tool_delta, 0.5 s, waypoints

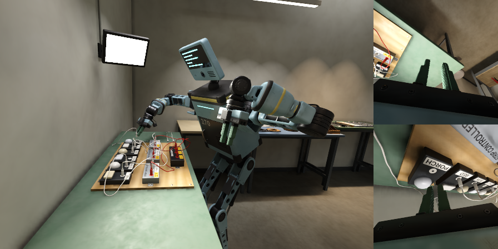R -335 361 1270, -40 76 -51, 79 0 -62, 11. L 161 199 668, -17 98 -11, 54 0 -84, 27. Base. Camera 443, 1 21 98, 100 -5 0

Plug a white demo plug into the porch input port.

R506500508500500500491 L500500500 B500500500
